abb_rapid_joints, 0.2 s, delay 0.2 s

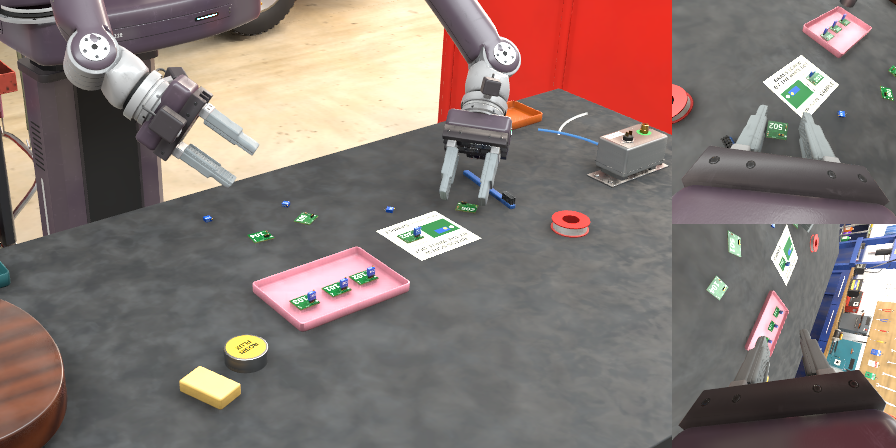R joints 15 7 87 43 90 42 -46, 585 -176 1004, 67 51 -54, 31 47 83, 44. L joints 13 75 13 46 70 52 60, 672 165 890, 41 -66 -63, -84 -54 1, 46. Torso joints 762. Camera 1608 -882 1585, -67 57 -48, 64 77 2
T_ROB_R: MoveAbsJ [15.2,7.0,86.5,42.8,89.9,42.1,-46.0], vmax, fine, tool0;
T_ROB_R: g_MoveTo 43.9;
T_ROB_L: MoveAbsJ [13.4,75.4,12.9,45.8,69.6,52.0,60.3], vmax, fine, tool0;
T_ROB_L: g_MoveTo 45.9;
Set_torso [761.6];

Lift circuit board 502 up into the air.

T_ROB_R: MoveAbsJ [15.4,7.2,86.4,42.7,89.8,42.3,-45.9], vmax, fine, tool0;
T_ROB_L: MoveAbsJ [13.2,75.9,12.5,45.3,69.5,52.0,60.7], vmax, fine, tool0;
